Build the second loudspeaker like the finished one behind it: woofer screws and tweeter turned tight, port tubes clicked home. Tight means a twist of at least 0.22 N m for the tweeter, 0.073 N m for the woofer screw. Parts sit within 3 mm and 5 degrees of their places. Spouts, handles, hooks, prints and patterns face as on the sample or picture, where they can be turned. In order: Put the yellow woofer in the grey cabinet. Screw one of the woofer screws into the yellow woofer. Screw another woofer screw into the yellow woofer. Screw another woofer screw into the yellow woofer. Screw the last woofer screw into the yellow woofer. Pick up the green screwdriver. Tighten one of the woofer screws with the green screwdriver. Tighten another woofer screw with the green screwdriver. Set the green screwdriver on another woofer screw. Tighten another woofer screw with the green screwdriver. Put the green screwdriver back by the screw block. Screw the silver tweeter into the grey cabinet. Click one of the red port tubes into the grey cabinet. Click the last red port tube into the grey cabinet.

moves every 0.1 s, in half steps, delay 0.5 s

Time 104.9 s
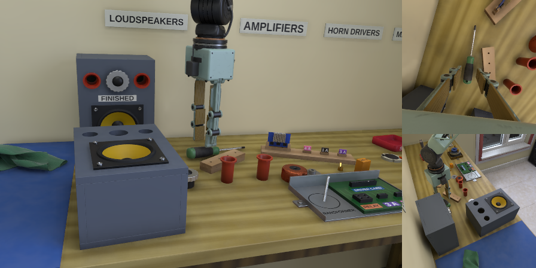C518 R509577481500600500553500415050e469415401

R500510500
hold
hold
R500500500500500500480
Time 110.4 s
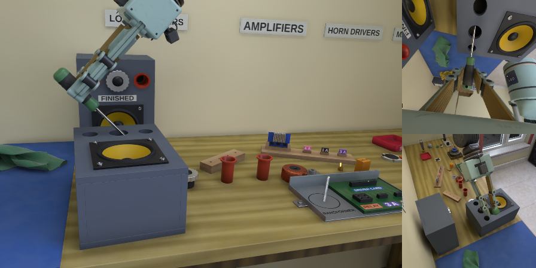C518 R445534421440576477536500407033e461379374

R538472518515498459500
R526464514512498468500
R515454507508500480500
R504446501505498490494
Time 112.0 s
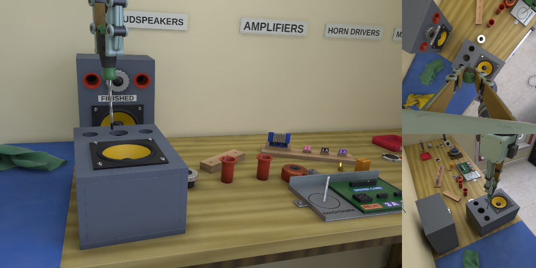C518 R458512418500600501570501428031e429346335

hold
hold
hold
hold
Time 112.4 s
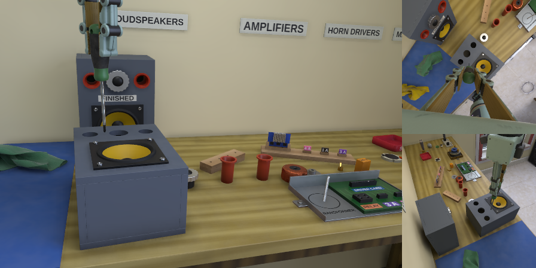C518 R456512414500600501577500436031e428346333

hold
R499500490
R495500480
R493500469
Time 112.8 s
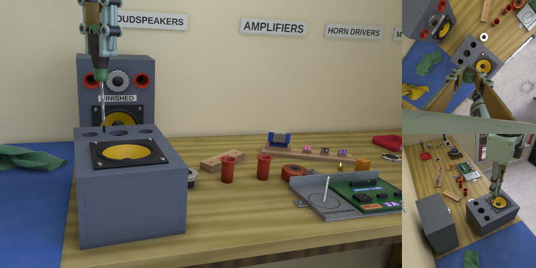C518 R456512414500600500577500436031e428346334

R491502463
R494502470
R495504480
R497508491
R499510496
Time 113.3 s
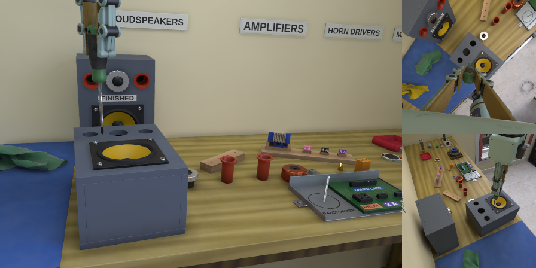C518 R456512412500600500577500436031e428345332

R500510500
R502508499500502500500
R500506500500516500500
R500506500502534499500
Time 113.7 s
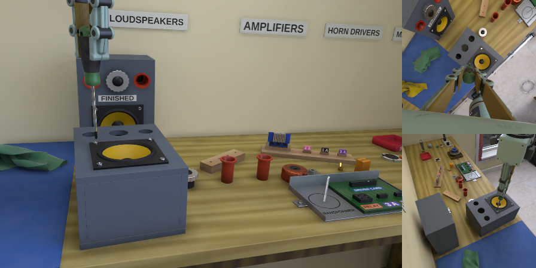C518 R454513406500600500577500436031e427344328

R500506500500554500500
R500508500500570500500
R500508500500578500500
R500510500500578500500
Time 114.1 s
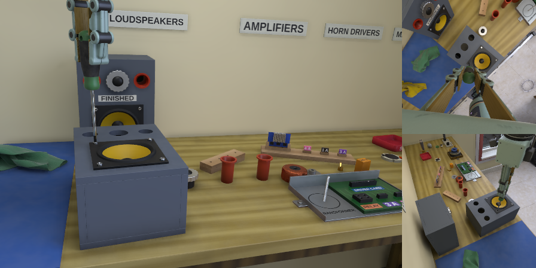C518 R454514406500600500575500434031e427344330

R500512500500578500500
R500512500500578500500
R500514500500578500500
R500514500500576500500
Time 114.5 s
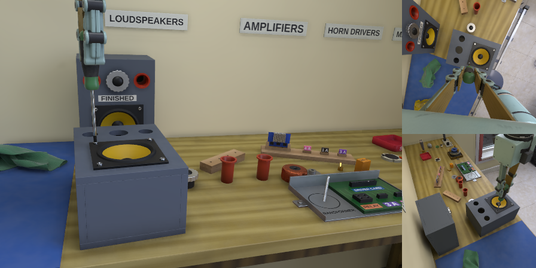C518 R454514406500600500541500409031e427344330

R500514500500564500500
R500514500500546500500
R500514500500524500500
hold
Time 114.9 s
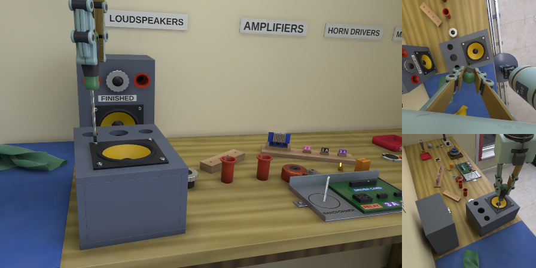C518 R454514406500600500485500401031e427344330

hold
R499514498502516499500
R500514500502534499500
R500514500500554500500
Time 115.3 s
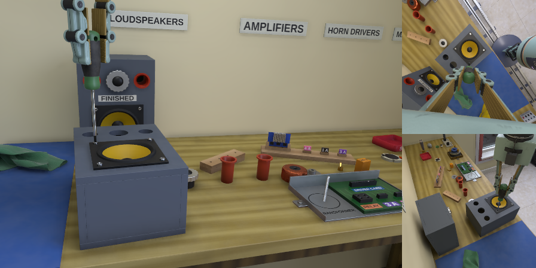C518 R454514406500600500447500415031e427344330

R501514502500568500500
R502514499502576499500
R501514497502574499500
R502514499500562500500
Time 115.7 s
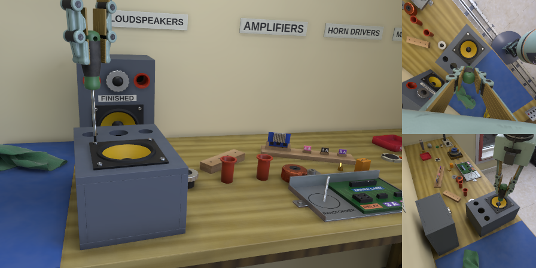C518 R454514406500600500439500421031e427344330

R500514500500544500500
R500514500500524500500
hold
hold
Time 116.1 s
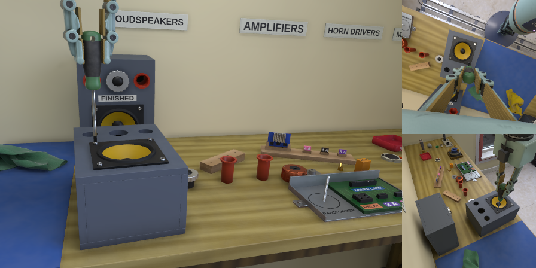C518 R454514406500600500409500459031e427344330

hold
R499514498502516499500
R500514500502534499500
R500514500500554500500
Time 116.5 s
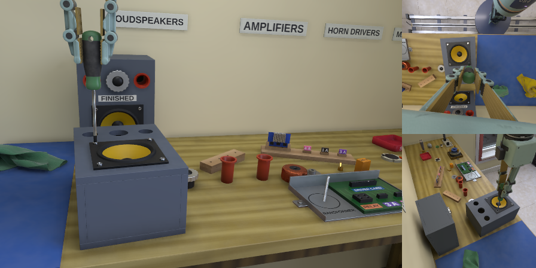C518 R455514406500600500401500485031e428344330

R500514500500568500500
R499514498500576500500
R501514497502576499500
R502514499500562500500
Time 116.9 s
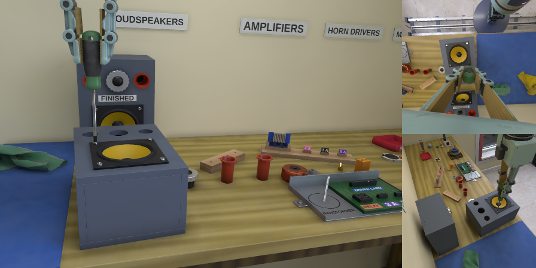C518 R454514406500600500400500493031e428344330

R500514500500544500500
R500514500500526500500
hold
hold
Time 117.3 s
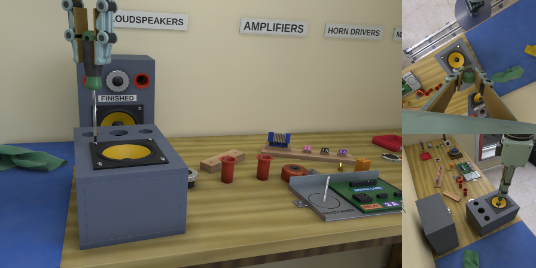C518 R454514406500600500409500542031e427344330

R500514500500516500500
R499514498500532500500
R499514498500548500500
R500514500500560500500
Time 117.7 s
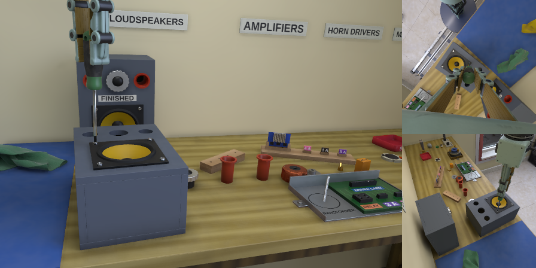C518 R455514406500600500424500564031e428344330

R500514500500554500500
R500514500500542500500
R499514498502524499500
hold
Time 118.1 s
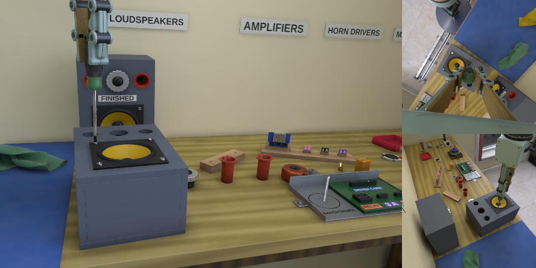C518 R455514406500600500434500575031e428344330

hold
hold
R500504500501504502500
R502494499
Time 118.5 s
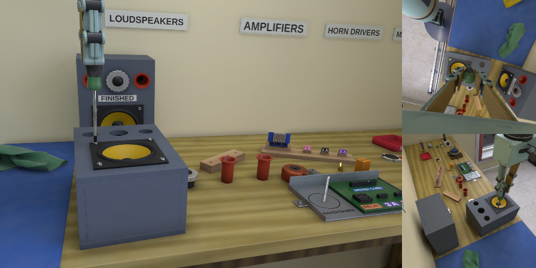C518 R455514406500600500462500592031e428344330

R501484497500498500500
R503474490500490500500
R507476478500472500500
R511490466500452500500
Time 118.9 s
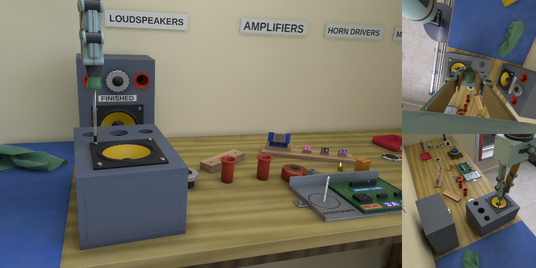C518 R455514406500600500463500593031e427344329

R515498459500438500500
R517498453500430500500
R519500451497426499500
R518498449497426499500
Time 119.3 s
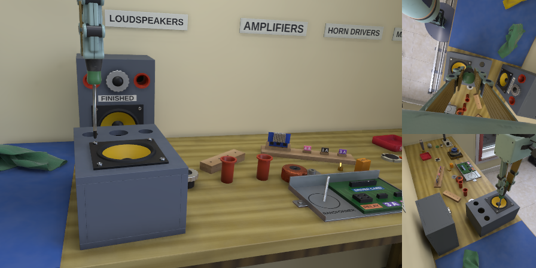C518 R455511404500600500458500591031e427343327

R516500450497426499500
R517500452499426498500
R515504459499434498500
R512506468497444497500
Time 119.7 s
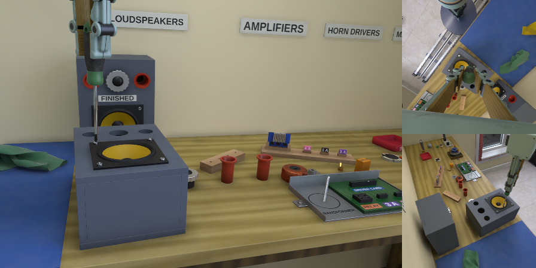C518 R458510395499600501421498561031e427341320

R506506481497460497500
R503506490497474499500
R501504497498488501500
hold
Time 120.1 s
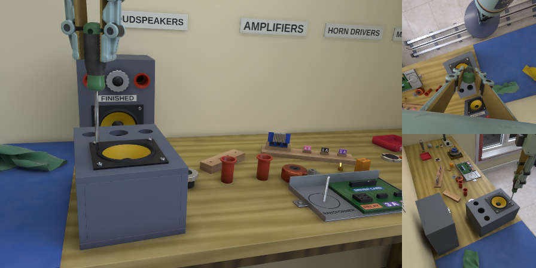C518 R462511385499600502401499511031e427339313

R500500500
hold
hold
hold
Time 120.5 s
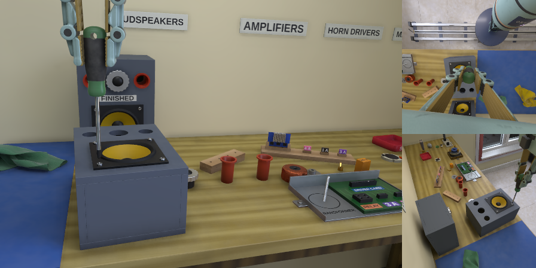C518 R463512381500600500401500484031e427339312

hold
hold
R499504503
R500510506
R501512504
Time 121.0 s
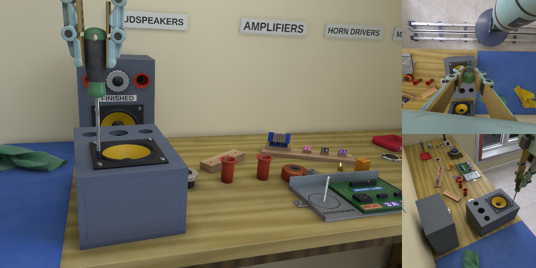C518 R463512381500600500401499484031e428339312

R501510502500502500500
R500508500502518499500
R500510500499538498500
R502512499500560500500
R502512499502576499500
R501514497502582499500
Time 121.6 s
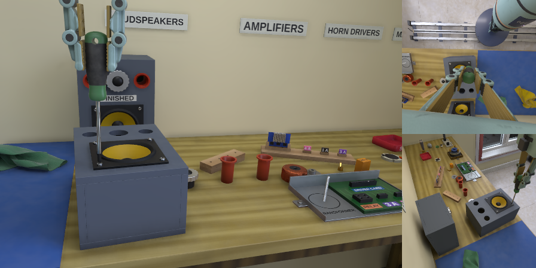C518 R463514382499600499401499484031e428339314

R502514499499582498500
R502514499499582498500
R502516499499582498500
R501518497501582497500
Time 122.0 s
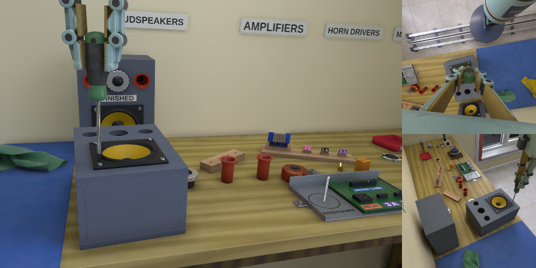C518 R463514382499600499401499510031e429339314

R501518497501582497500
R501518497499582498500
R501518497499582498500
R501518497499582498500
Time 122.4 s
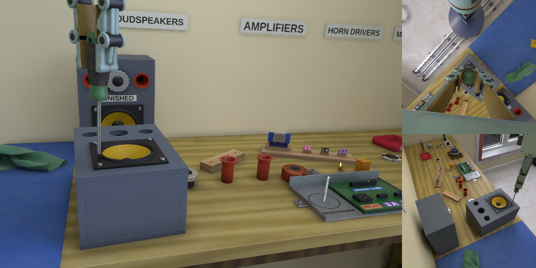C518 R464514382499600500424499565031e429340314

R501518496499576498500
R499518498499562498500
R499518498499540498500
R499518498499518498500
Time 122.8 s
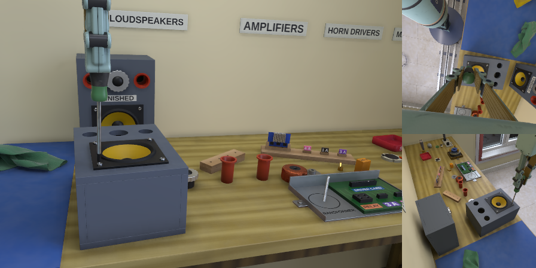C518 R464514381499600500475499597031e429339314

hold
hold
R500516500499516498500
R499514498499536498500
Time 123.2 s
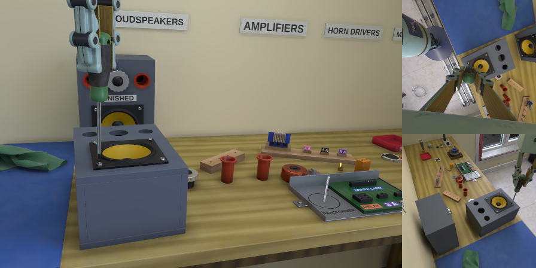C518 R464514381499600501528500596031e429339313

R499514498499558498500
R499514498500572500500
R499514498498580501500
R499514498497580499500
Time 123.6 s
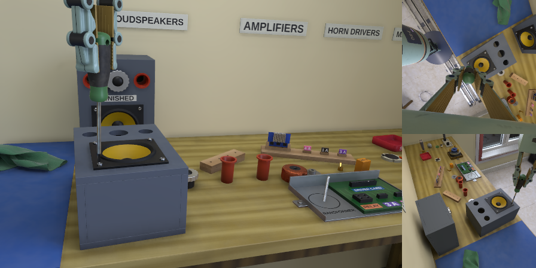C518 R464514381499600501536500593031e429339313

R499514498499580498500
R499514498499578498500
R499514498499566498500
R500514500499548498500
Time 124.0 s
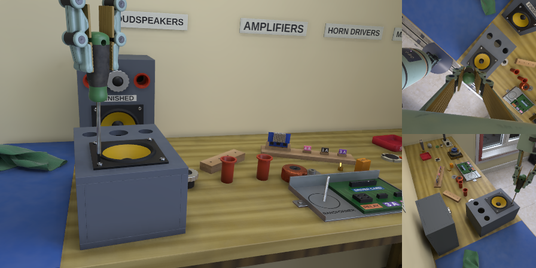C518 R464514381499600501568500573031e428339313

R499514498499526498500
hold
hold
R499508498
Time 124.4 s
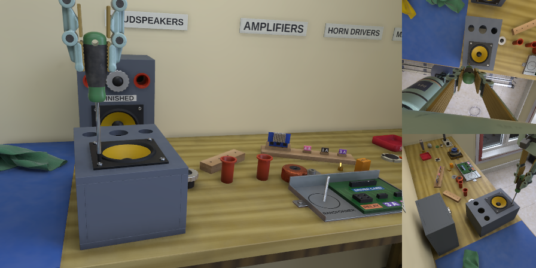C518 R463514381499600500597501523031e428339313

R500500500
R500494500
R500488500500496500500
R500490500500480500500
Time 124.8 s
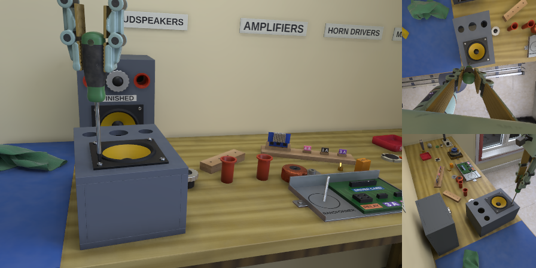C518 R463514381499600500600501500031e428339313

R500496500500462500500
R501500502500442500500
R501498502500426500500
R501498502500420500500
